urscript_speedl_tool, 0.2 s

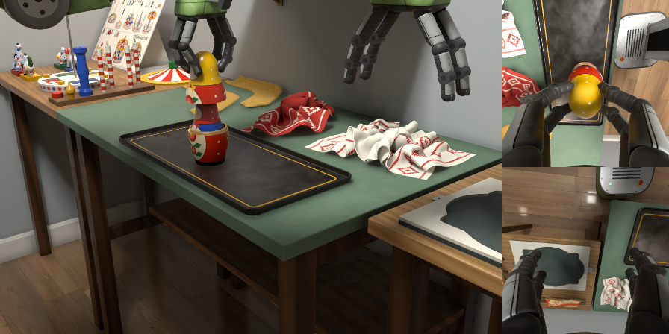R 196 164 732, 0 100 0, -68 0 73, 126, tips 18 -74 147, 18 74 147, -18 74 147, -18 -74 147. L -94 201 1068, 0 100 0, -80 0 -60, 33, tips 19 25 146, 18 -25 146, -18 -25 146, -18 25 146. Camera 399, -1 36 93, 100 3 0

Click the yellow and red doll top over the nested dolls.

speedl(in_tool([0.000, 0.000, 0.000, 0.00, 0.00, 0.00]), a=5) # right
rq_move(0) # right
set_thumb([0.000, 0.000, 0.000]) # right
set_index([0.000, 0.000, 0.000]) # right
set_middle([0.000, 0.000, 0.000]) # right
set_ring([0.000, 0.000, 0.000]) # right
speedl(in_tool([-0.003, 0.003, 0.116, -0.02, 0.00, 0.02]), a=5) # left
rq_move(218) # left
set_thumb([0.000, 0.000, 0.000]) # left
set_index([0.000, 0.005, 0.000]) # left
set_middle([0.000, 0.000, 0.000]) # left
set_ring([0.000, -0.007, -0.001]) # left
